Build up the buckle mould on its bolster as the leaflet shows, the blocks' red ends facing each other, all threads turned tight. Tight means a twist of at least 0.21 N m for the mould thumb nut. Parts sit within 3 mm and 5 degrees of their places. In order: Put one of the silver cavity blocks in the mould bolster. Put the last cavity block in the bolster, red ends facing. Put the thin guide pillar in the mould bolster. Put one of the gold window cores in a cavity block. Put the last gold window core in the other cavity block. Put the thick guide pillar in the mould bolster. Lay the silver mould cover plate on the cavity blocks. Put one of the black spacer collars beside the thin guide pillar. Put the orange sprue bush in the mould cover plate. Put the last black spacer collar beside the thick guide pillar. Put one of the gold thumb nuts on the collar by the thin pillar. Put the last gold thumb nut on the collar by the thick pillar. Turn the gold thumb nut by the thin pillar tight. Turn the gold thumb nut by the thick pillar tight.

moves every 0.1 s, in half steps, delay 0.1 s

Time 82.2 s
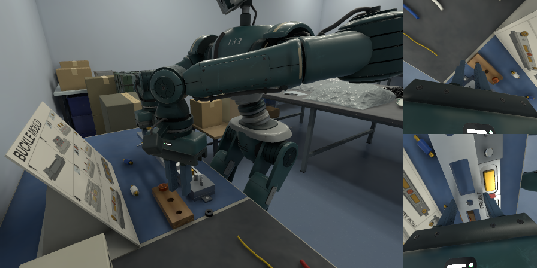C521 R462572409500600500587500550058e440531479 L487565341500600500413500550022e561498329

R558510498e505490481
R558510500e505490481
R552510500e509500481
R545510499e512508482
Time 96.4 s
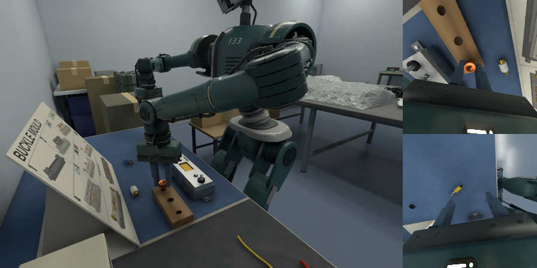C521 R441565479500600500587500549070e447511554 L471585377500600500401500517025e531509337

L507448523
L513448547
L520460574
L527478591
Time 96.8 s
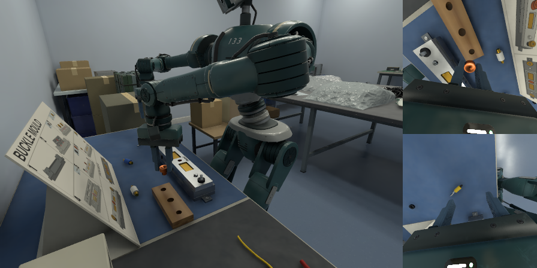C521 R441565479500600500587500549070e447511554 L472574383500600500401500517025e531504337

L528486599e452492526
L526490595e450492531
L521518571500500500500
L514544544
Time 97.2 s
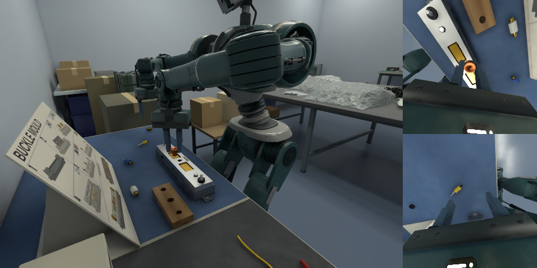C521 R441565479500600500587500549070e447511554 L478571403500600500401500517025e521502342

L508536520
L502512506
hold
hold
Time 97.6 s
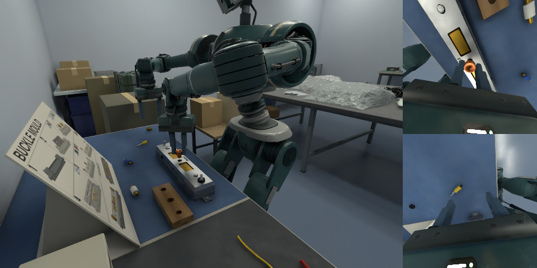C521 R441565479500600500587500550070e447511554 L480577409500600500401500517025e518506345

L500510500
L501518502
L502520504
L501516502
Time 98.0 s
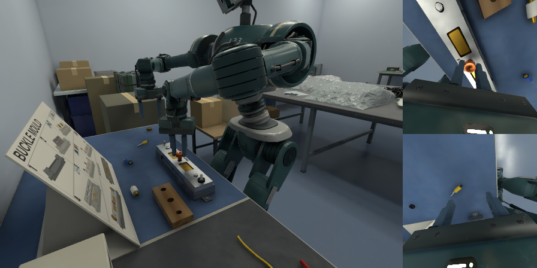C521 R441565479500600500587500550070e447511554 L480579409500600500401500517025e517507345

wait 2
L500500500
hold
L500502500
L500510500
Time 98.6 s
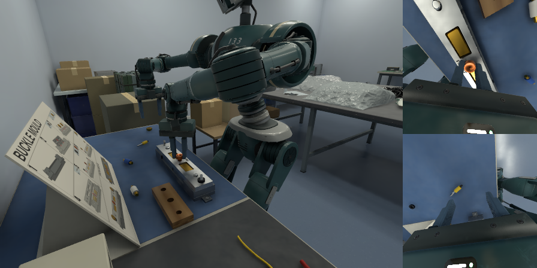C521 R441565479500600500587500549070e447511554 L480581409500600500401500517025e517508346

L500518500
hold
L500504500
hold
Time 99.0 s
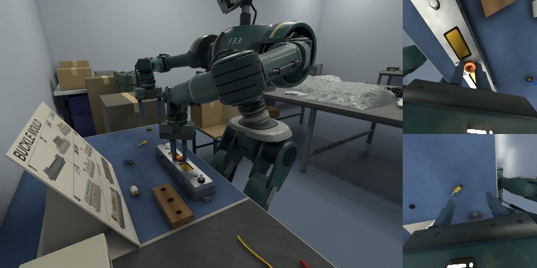C521 R441565479500600500587500549070e447511554 L480583409500600500401500517025e517510346

hold
L500502500500500500511
L500500500
hold
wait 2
